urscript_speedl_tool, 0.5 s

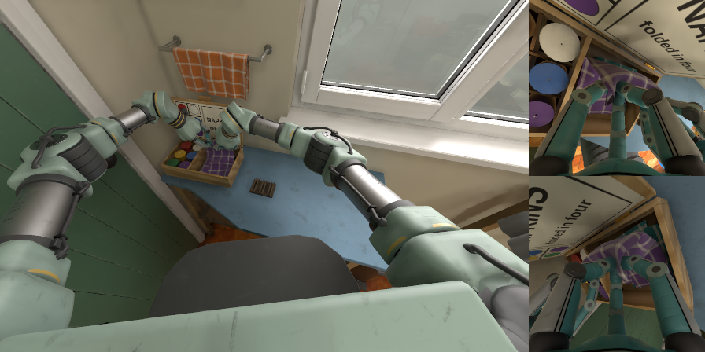R -170 505 557, -36 83 42, 18 50 -85, 1, tips 0 -9 145, 9 5 145, -6 2 145. L -242 507 574, 37 89 27, 60 -45 66, 0, tips 0 6 148, 8 -6 149, -6 -1 147. Base. Head -6 52. Camera 623, 0 79 62, 100 0 0

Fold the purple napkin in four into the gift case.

speedl(in_tool([-0.011, 0.036, -0.002, -0.19, 0.06, 0.00]), a=5) # right
rq_move(250) # right
set_thumb([0.000, 0.000, 0.000]) # right
set_index([0.000, 0.000, 0.000]) # right
set_middle([0.000, 0.000, 0.000]) # right
speedl(in_tool([-0.020, -0.032, 0.004, 0.13, -0.01, -0.01]), a=5) # left
rq_move(222) # left
set_thumb([0.000, 0.000, 0.000]) # left
set_index([0.000, 0.000, 0.000]) # left
set_middle([0.000, 0.000, 0.000]) # left
set_base([0.000, 0.000, 0.000])
set_head([0.00, 0.00])
